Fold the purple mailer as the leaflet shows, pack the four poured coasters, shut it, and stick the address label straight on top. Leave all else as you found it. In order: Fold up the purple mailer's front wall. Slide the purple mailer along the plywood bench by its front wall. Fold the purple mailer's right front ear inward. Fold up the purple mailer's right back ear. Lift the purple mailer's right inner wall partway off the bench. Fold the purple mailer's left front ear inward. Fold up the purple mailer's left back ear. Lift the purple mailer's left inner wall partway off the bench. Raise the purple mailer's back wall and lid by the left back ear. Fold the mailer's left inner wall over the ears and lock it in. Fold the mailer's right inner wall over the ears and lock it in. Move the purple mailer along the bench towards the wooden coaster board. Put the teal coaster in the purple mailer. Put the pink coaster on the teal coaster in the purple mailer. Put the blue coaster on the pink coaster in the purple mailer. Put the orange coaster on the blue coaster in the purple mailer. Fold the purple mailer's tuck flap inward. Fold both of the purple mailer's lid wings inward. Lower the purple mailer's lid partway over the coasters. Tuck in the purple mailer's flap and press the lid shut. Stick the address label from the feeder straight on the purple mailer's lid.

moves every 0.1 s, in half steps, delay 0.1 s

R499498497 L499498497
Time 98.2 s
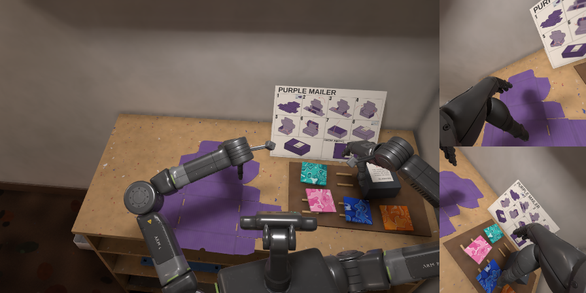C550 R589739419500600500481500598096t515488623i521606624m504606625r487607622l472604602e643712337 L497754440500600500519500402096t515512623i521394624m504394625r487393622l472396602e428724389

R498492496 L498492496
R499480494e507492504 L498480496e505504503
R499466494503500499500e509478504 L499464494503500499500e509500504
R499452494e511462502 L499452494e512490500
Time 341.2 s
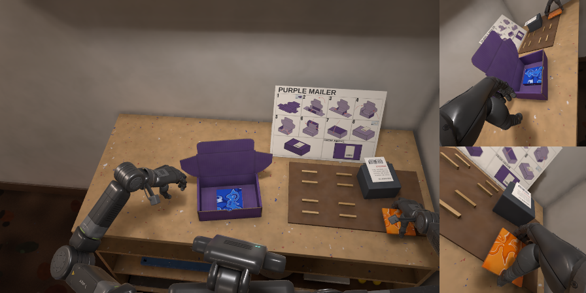C550 R639801404500600504512496599093t515489623i521598625m504598625r488598622l473592608e625719310 L443766421507600506420509441037t515479625i521428625m504427625r488427622l472425609e373756356

R498488499
hold
hold
hold
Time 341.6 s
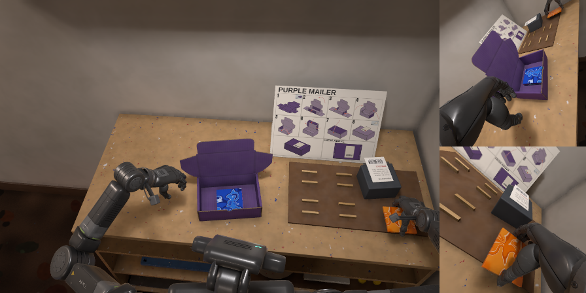C550 R639799404500600504512496599093t515489623i521598625m504598625r488598622l473592608e625717309 L443766421507600506420509441037t515479625i521428625m504427625r488427622l472425609e373756356

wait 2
Re500506496
hold
R489486498e500498493
R477474495
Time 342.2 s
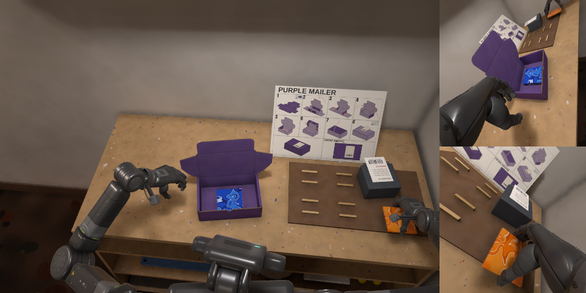C550 R639799404500600504512496599093t515489623i521598625m504598625r488598622l473592608e625718309 L443766421507600506420509441037t515479625i521428625m504427625r488427622l472425609e373756356

R456464495
R435462494
R422462495500498500500
R418464497500496500500
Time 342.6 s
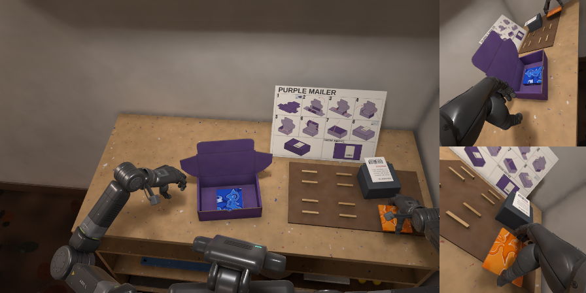C550 R632794403501600504512496599093t515489623i521598625m504598625r488598622l473592608e624711307 L443766421507600506420509441037t515479625i521428625m504427625r488427622l472425609e373756356

R415470507500486500500
R410476521500472500500
R409482527499464502500t501519504i499488501r500498500
R408484529499460502500
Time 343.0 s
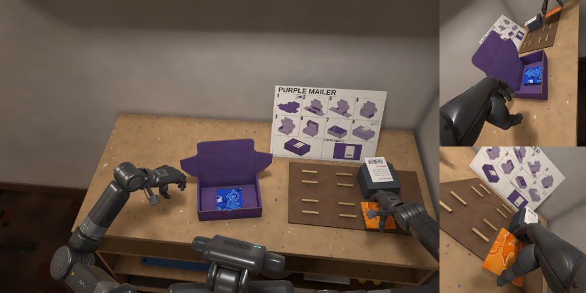C550 R615788405501600504502496600093t515489623i521598625m504598625r488598622l473592608e624709308 L443766421507600506420509441037t515479625i521428625m504427625r488427622l472425609e373756356

R405484529500460500500
R407484530500460500500
R408482529500462500500
R407482530500460500500
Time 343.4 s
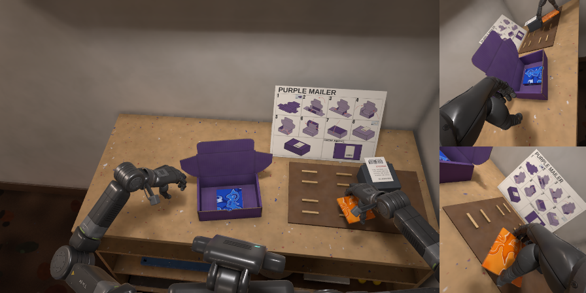C550 R596785411499600503474497597093t516489623i521597625m504598625r488597621l473592608e625729312 L443766421507600506420509441037t515479625i521428625m504427625r488427622l472425609e373756356

R407482530500460500500
R405484529500460500500
R405482529500460500500
R405482529500460500500t499519504r500498500
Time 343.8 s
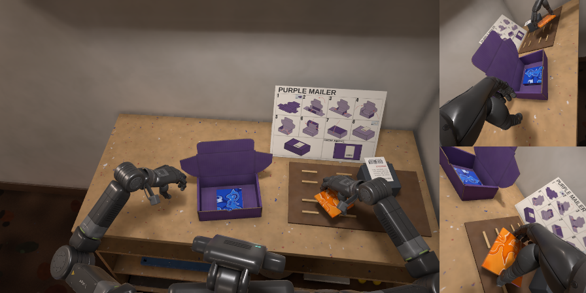C550 R578782417498600503449497586093t516489623i521597625m504598625r488597621l473592608e619751325 L443766421507600506420509441037t515479625i521428625m504427625r488427622l472425609e373756356

R408482529500462500500
R409482527502462501500
R413484520502460501500
R419488512500460500500
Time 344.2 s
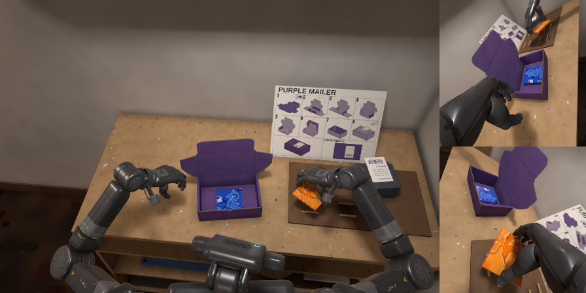C550 R559779423498600502427497569093t516489623i521597625m504598625r488597621l473592608e610759342 L443766421507600506420509441037t515479625i521428625m504427625r488427622l472425609e373756356

R424492503500460500500
R428494497500462500500
R429494495500462500500t498520504i501489502r500498500
R429494495500462500500
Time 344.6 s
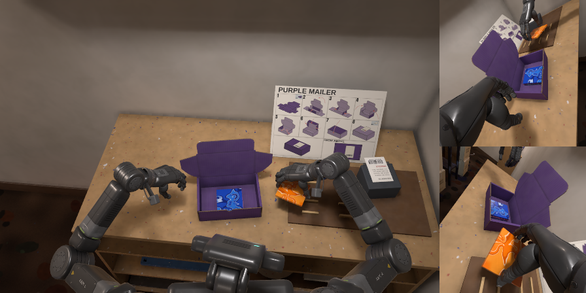C550 R544778425497600501411497546093t516489623i521597625m504598625r488596621l473592608e601761354 L443766421507600506420509441037t515479625i521428625m504427625r488427622l472425609e373756356

R430494498500460500500
R428494497500462500500
R418498502500468500500t500518504i499488501
R405502507500476500500
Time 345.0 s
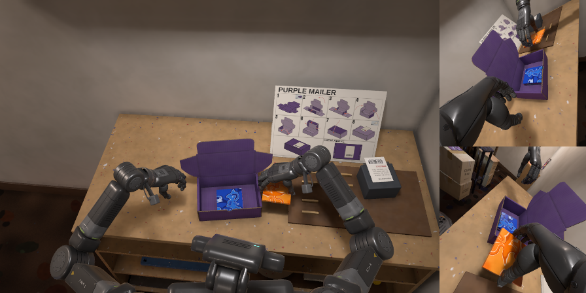C550 R529777425497600501402497520093t514489623i522597626m504598625r488596621l473592608e591761363 L443766421507600506420509441037t515479625i521428625m504427625r488427622l472425609e373756356

R393504514500482500500
R388504515502484501500t501520504i500489501m500493500
R388504515502486501500
R391504513502486501500
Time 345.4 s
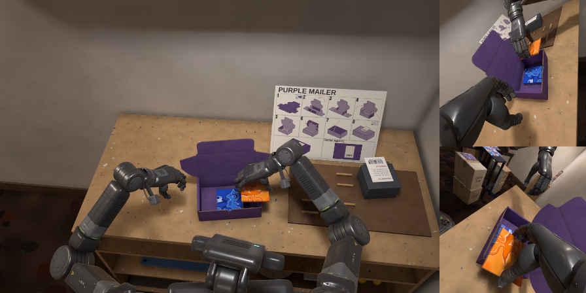C550 R509779428497600500400497505093t515489623i521597625m504598625r488595621l473592608e576761373 L443766421507600506420509441037t515479625i521428625m504427625r488427622l472425609e373756356

R421502508500488500500
R465498503
hold
R506496499
